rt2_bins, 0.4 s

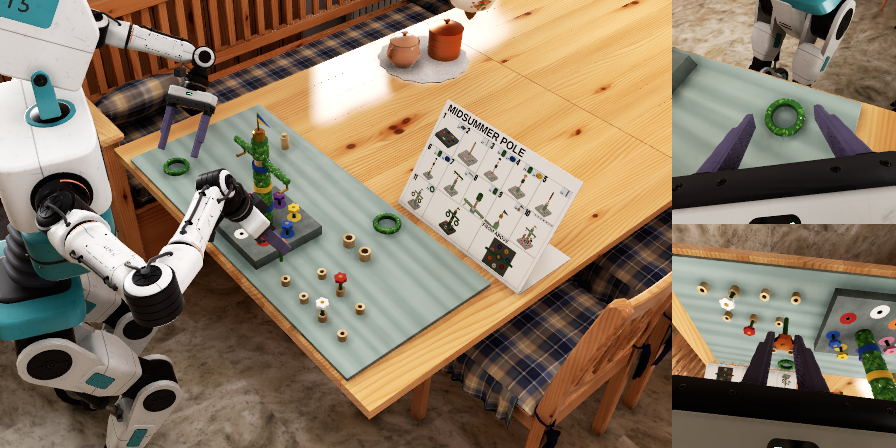R 457 -261 167, 50 10 -86, -22 98 -1, 29. L 359 302 61, -49 -51 -70, -72 69 0, 91. Base. Camera 96 -1437 1351, 29 68 -68, 92 -39 0

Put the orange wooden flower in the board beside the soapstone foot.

0 106 204 122 127 128 175 208 128 128 128 128 128 128 74 128 128 128
